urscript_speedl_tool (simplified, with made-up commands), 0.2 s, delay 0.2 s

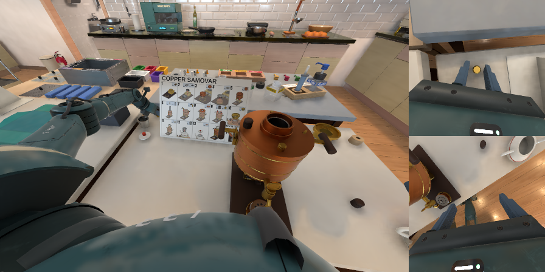R 409 224 79, -1 100 0, 87 1 -49, 98. L -284 487 682, 24 84 49, 90 0 -45, 33. Base. Head 22 45. Camera 506, 0 70 71, 100 0 0

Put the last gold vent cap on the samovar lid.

right: speedl(in_tool([0.000, 0.000, 0.000, 0.00, 0.00, 0.00]), a=5)
right: rq_move(29)
left: speedl(in_tool([-0.001, 0.001, 0.002, 0.00, 0.00, 0.00]), a=5)
left: rq_move(237)
set_base([0.000, 0.000, 0.00])
set_head([0.00, 0.00])
